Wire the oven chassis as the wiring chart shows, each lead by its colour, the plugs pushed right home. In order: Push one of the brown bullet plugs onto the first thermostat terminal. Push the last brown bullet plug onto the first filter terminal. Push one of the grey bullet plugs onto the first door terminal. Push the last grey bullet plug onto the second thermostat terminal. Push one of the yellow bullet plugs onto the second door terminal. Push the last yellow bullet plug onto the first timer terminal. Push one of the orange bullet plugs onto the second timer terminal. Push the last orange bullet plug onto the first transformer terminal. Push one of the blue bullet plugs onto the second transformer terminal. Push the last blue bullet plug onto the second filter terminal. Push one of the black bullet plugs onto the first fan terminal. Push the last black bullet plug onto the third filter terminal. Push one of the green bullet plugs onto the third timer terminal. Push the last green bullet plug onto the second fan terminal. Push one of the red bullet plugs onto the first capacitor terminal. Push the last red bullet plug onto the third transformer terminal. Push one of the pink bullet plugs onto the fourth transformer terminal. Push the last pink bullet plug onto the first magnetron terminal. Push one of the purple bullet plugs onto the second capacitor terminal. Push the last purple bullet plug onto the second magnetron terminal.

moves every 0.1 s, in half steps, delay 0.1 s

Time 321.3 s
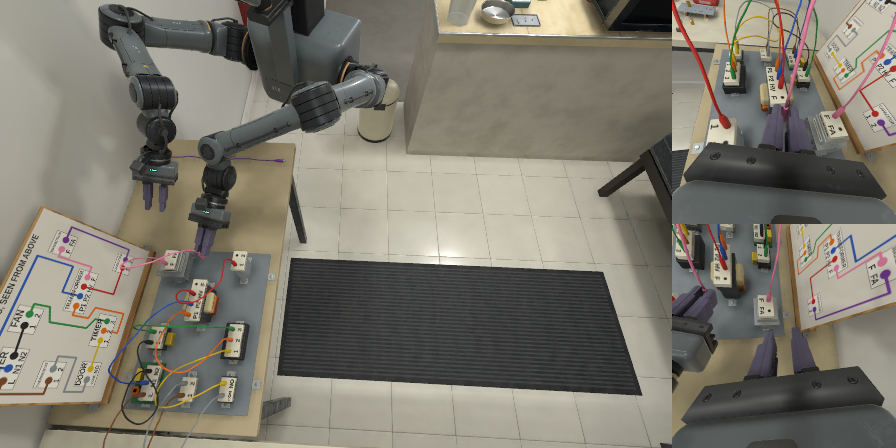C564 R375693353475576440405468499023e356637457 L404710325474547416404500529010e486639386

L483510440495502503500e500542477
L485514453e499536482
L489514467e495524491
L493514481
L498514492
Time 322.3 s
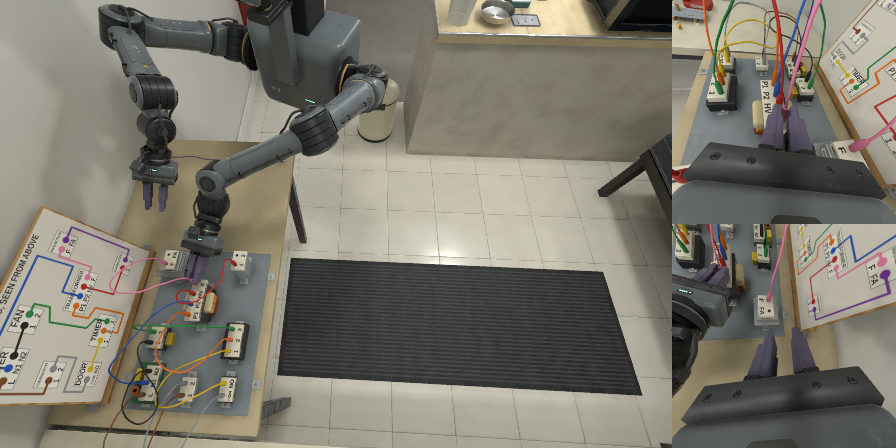C564 R375693352475576440405468499023e356637457 L399716309473544414405500530010e484651381

hold
L502518503503500498500
hold
hold
R501500502
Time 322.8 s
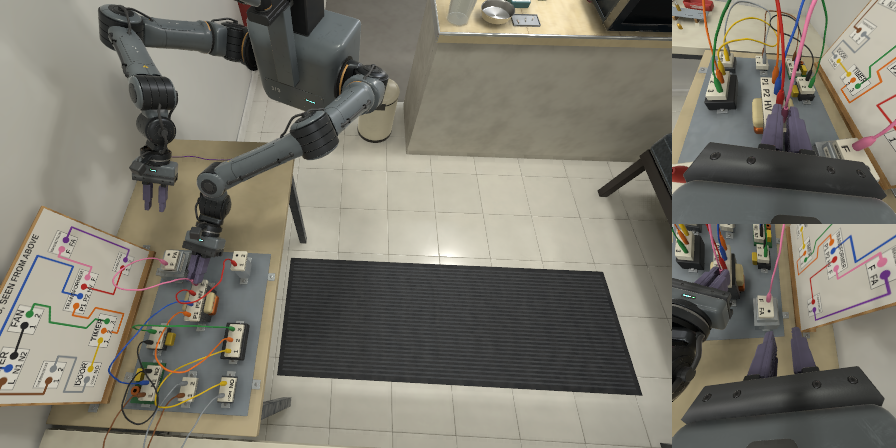C564 R375693352475576440405468499023e356637457 L399718309473543414405500530010e484653380

hold
hold
hold
L501524506
L503534510
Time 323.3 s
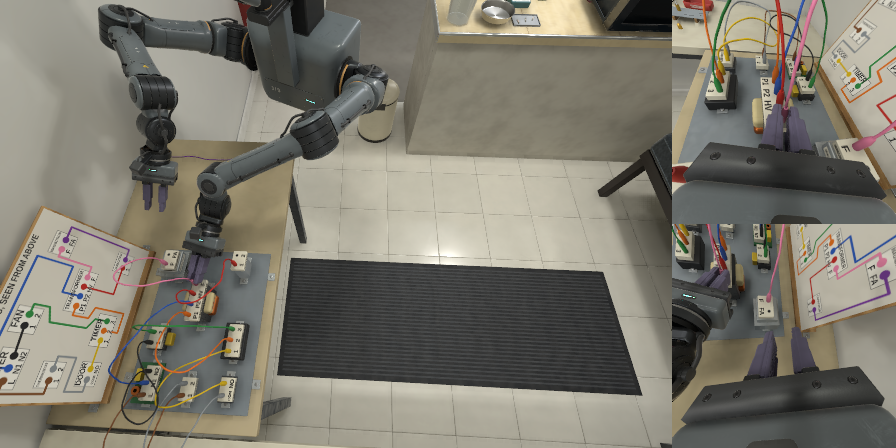C564 R375693352475576440405468499023e356637457 L399718309473542413404500530010e484653380

L503538510
L504542511
hold
L504538511
L502524508
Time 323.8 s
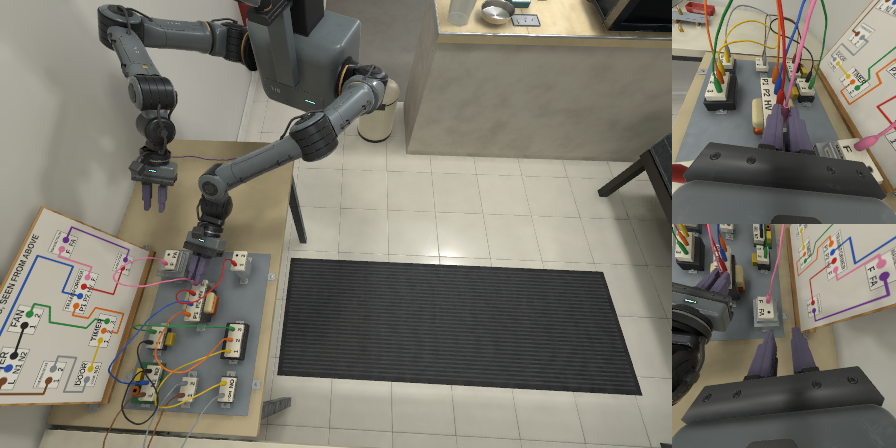C564 R375692352475576440405467499023e356637457 L399719309473540412404499529010e484654380

L502512503
L502510503
hold
hold
hold
L501502502
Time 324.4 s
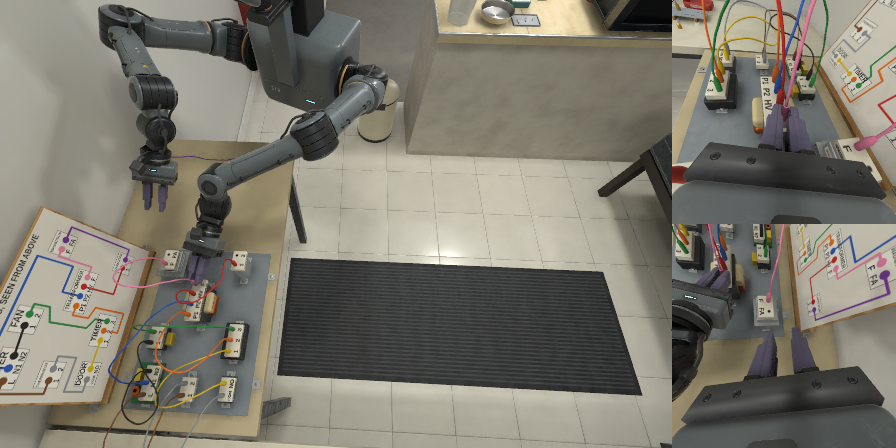C564 R375693352475576440405468499023e356637457 L399719309473543414405500530010e484653380

L500498500
L500496500
hold
L500496500
hold
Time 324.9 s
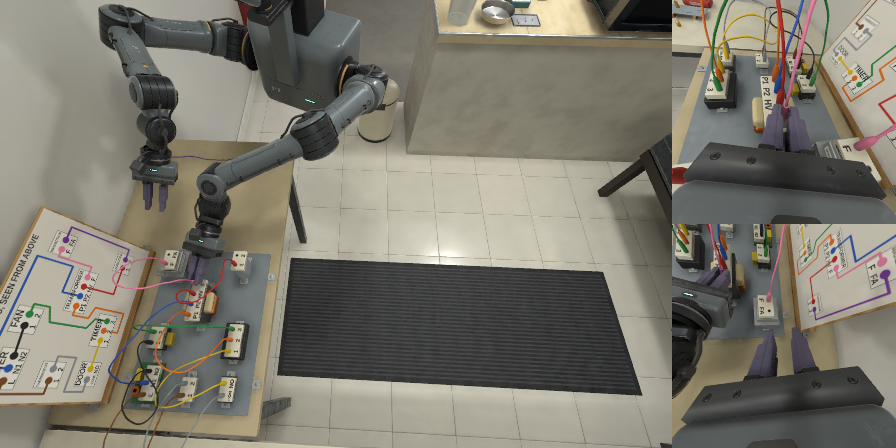C564 R375693352475576440405468499023e356637457 L399719309473544415405500530010e484653380

hold
hold
hold
hold
hold
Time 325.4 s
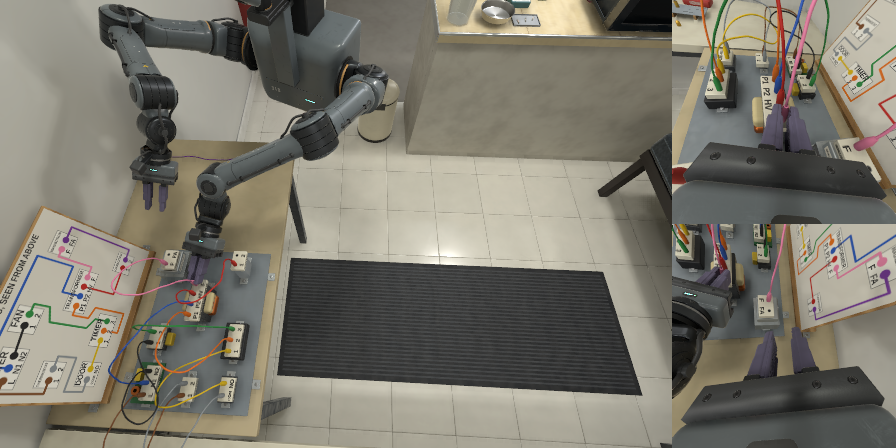C564 R375693353475576440405468499023e356637457 L399719309473545415405500530010e484653380

hold
hold
hold
L500500500
L500502500500500500513
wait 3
